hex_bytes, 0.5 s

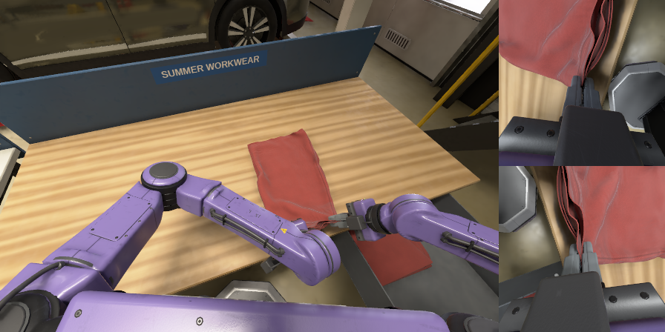R 255 573 212, -40 87 29, -22 -40 89, 7. L 125 572 174, 6 88 46, 32 42 -85, 7. Base. Head 3 54. Camera 1471, 0 81 58, 100 0 0

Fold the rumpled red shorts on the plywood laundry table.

8D1BDC69086F7C180BED78614126907898157E3EB5800800800800800
